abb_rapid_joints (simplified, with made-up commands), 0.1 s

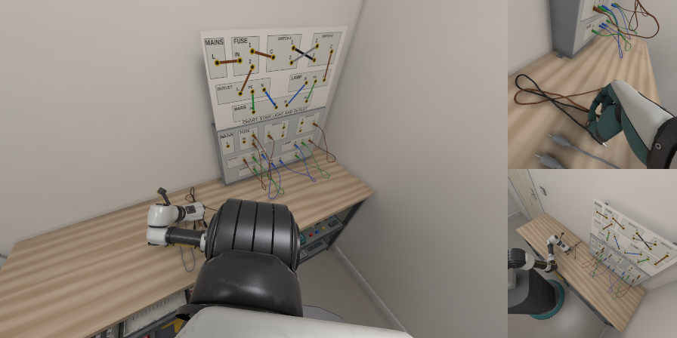R joints 3 22 85 -14 -109 144, 313 -500 50, 17 -26 -95, -82 -57 1, 0, tips 17 39 107, 19 52 109, 7 45 63, -10 43 56, -22 42 51. Torso joints 462. Base. Head -84 43. Camera -1 -87 750, 8 -73 -68, -99 -10 0
MoveAbsJ [3.1,22.1,85.3,-14.5,-109.0,143.6], v10, fine, tool0;
g_MoveTo 0.0;
Set_thumb [17.4,38.6,106.8];
Set_index [19.0,51.6,108.5];
Set_middle [6.7,45.3,62.5];
Set_ring [-10.0,43.0,55.9];
Set_little [-21.8,41.9,50.9];
Set_torso [462.2];
Set_base [0.0,0.0,0.0];
Set_head [-84.0,42.6];

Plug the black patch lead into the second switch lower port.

MoveAbsJ [4.1,20.9,84.2,-15.1,-109.8,145.0], v80, fine, tool0;
Set_thumb [18.9,49.5,100.5];
Set_index [21.9,41.2,101.0];
Set_middle [6.7,44.5,63.2];
Set_ring [-9.9,42.6,56.0];
Set_little [-21.4,41.8,51.0];
